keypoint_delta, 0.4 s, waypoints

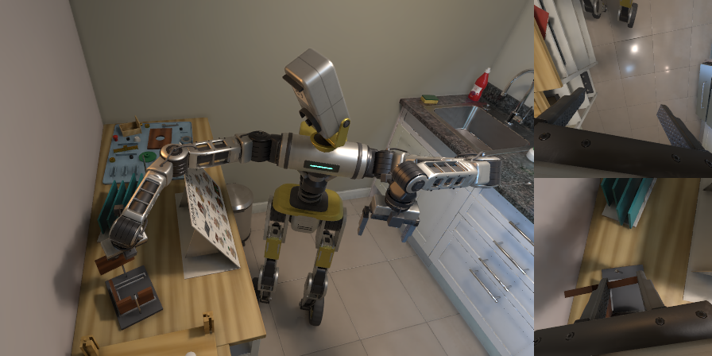R -360 867 625, -29 88 37, 78 0 62, 41. L 379 702 603, 0 100 0, 99 0 -14, 110. Base. Camera 1047, 5 66 75, 100 -8 0

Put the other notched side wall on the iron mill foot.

R507570503538501533479501481 L500500500 B500500500
